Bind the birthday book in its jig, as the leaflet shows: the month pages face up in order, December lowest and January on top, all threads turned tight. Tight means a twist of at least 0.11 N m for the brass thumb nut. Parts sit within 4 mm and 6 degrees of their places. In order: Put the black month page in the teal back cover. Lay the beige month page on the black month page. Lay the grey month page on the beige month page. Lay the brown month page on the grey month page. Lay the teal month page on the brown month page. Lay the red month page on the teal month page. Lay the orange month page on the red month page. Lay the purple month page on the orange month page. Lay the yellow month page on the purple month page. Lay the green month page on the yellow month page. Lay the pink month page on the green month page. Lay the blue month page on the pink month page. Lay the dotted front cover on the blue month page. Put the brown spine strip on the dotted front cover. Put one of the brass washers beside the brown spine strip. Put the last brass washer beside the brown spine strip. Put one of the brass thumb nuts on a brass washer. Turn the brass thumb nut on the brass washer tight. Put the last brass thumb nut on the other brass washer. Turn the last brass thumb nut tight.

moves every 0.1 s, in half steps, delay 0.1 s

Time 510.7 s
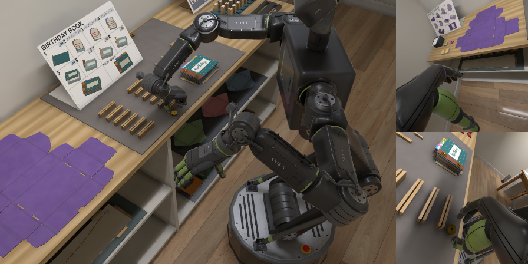C547 R473787553500600500572500570038t515521624i524573625m506574625r490540566l479539560e506713579 L498726420500600500600500502096t515512623i521394624m504394625r487393622l472396602e583708385

R488524476
R493522488
R499520498
R501520502i500499500
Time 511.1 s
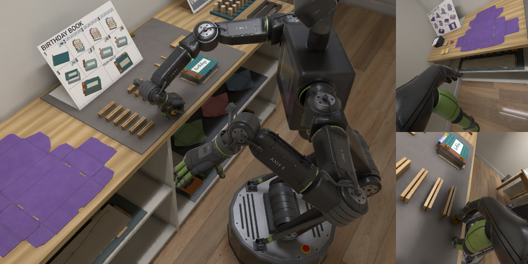C547 R471792549500600501572499570038t515520624i524574625m506574625r490540566l479539560e507717573 L498726419500600500600500502096t515512623i521394624m504394625r487393622l472396602e583708385

R501522502
hold
hold
R500508500
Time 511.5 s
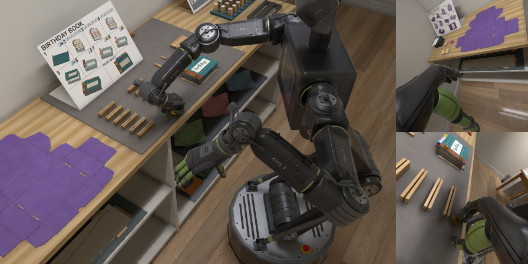C547 R471792549500600502572498569038t515520624i524573624m506574625r490540566l479539560e507718572 L499725420500600500600500502096t515512623i521394624m504394625r487393622l472396602e582708385

R501498502
R503486505i500499501
R504478509i500499501
R510476522
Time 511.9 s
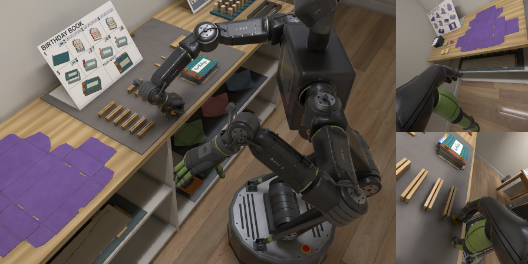C547 R471791549500600501572499570038t515520624i524573625m506574625r490540566l479539560e506715575 L498726420500600500600500502096t515512623i521394624m504394625r487393622l472396602e582708385

R516482530
R512492522i500501499
R504496509
hold
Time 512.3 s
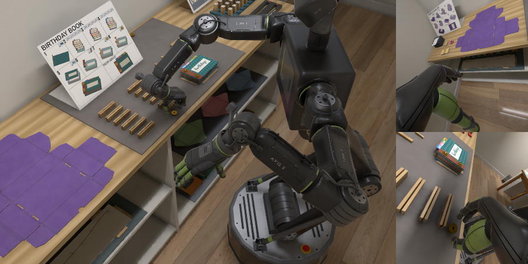C547 R473788554500600500572500570038t515520624i524573625m506574625r490540566l479539560e507713581 L498725420500600500600500502096t515512623i521394624m504394625r487393622l472396602e583708385

hold
R502516501
R501532502
R501532502
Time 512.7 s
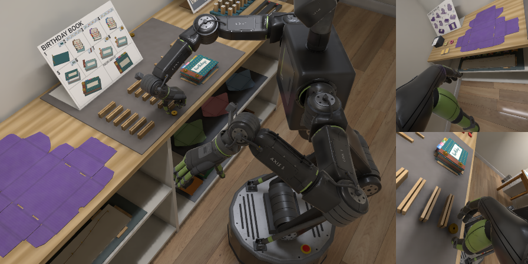C547 R473790553500600500572500570038t515520624i524574625m506574625r490540566l479539560e507715579 L498726420500600500600500502096t515512623i521394624m504394625r487393622l472396602e583708385

R501522502
R502512501
hold
hold
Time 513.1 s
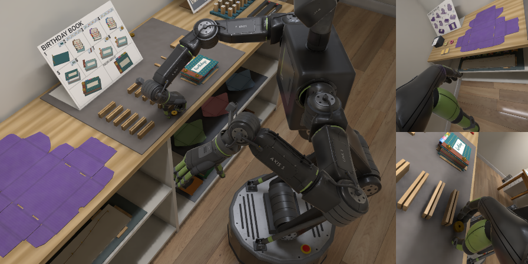C547 R472794553500600500572500570038t515521624i524574625m506574625r490540566l479539560e507717579 L498726420500600500600500502096t515512623i521394624m504394625r487393622l472396602e583708385

hold
Rt500504500i500496500m500495500
hold
hold
R503502503t500505500i500496500m500495500
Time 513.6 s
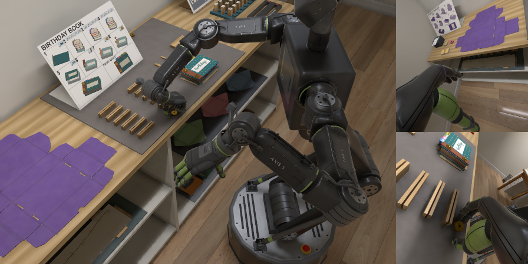C547 R472794553500600500572500570033t515522624i524570625m506569625r490540566l479539560e507717578 L498726420500600500600500502096t515512623i521394624m504394625r487393622l472396602e583708385

Rm500496500
Rt499500500i500496500m500495500
Rt500500499i500496500m500495500
Ri500496500m500495500
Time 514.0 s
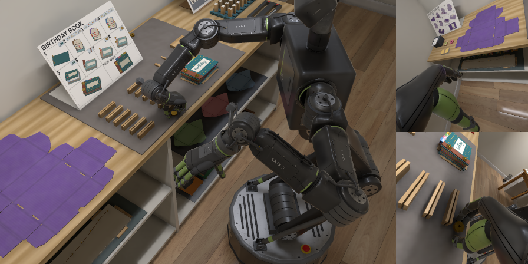C547 R472794553499600500572501570028t515522625i524567625m506564625r490540566l479539560e507717579 L498726420500600500600500502096t515512623i521394624m504394625r487393622l472396602e583708385

Ri500496500m500495500
Ri500496500m500495500
Ri500496500m500495500
Rt500499501i500496500m500495500
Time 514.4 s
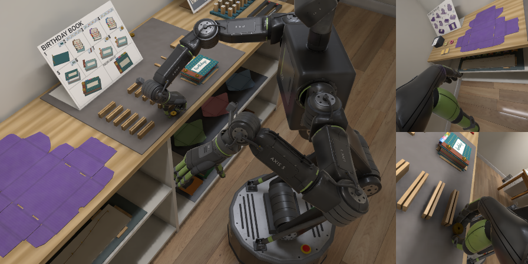C547 R473794554500600500572500570023t515523624i524563625m506559625r490540566l479539560e507717579 L498726420500600500600500502096t515512623i521394624m504394625r487393622l472396602e583708385

Ri500495500m500495500
Ri500495500m500495500
Ri500494500m500495500
Ri500494500m501500500
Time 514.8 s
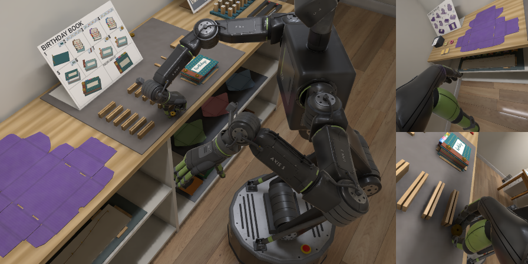C547 R473794554500600500572500570019t515522625i524559626m506553626r490540566l479539560e507717579 L498726420500600500600500502096t515512623i521394624m504394625r487393622l472396602e583708385

Ri500494500m500501500
Rt500505499i499496499m500499499
Rt500510498m499496498r500500499l500500499
Rt501514497i498495497m500494497r500500497l501500497
